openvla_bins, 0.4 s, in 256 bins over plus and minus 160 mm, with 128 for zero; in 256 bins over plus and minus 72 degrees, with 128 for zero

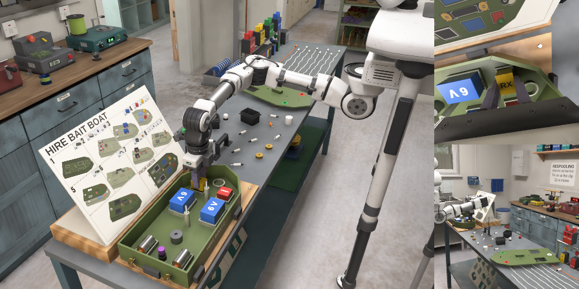R -56 116 1159, 2 84 55, 45 -50 74, 31. Base. Camera 790, -2 -84 -55

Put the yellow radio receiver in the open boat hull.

128 132 130 128 128 128 0 128 128 128
